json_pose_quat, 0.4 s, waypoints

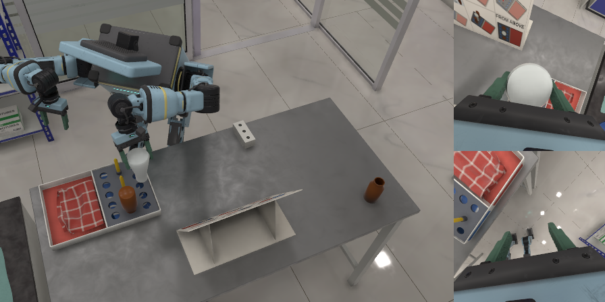R 404 -241 1043, 17 0 -98, -1 -100 0, 75. L 572 179 1158, 32 31 -90, 70 -71 0, 76. Base. Camera 1387 625 2361, -61 -11 -79, -22 98 4
{"right": {"position": [0.404, -0.241, 1.043], "rotation": [0.002, -0.996, 0.003, -0.088], "gripper": 0.075}, "left": {"position": [0.572, 0.179, 1.158], "rotation": [0.084, -0.901, -0.370, -0.210], "gripper": 0.076}, "base": [0.000, 0.000, 0.000]}

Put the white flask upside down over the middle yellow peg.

{"right": {"position": [0.405, -0.241, 1.043], "rotation": [0.001, -0.996, 0.003, -0.087]}, "left": {"rotation": [0.083, -0.901, -0.370, -0.210], "gripper": 0.066}, "base": [-0.029, 0.064, -0.213]}
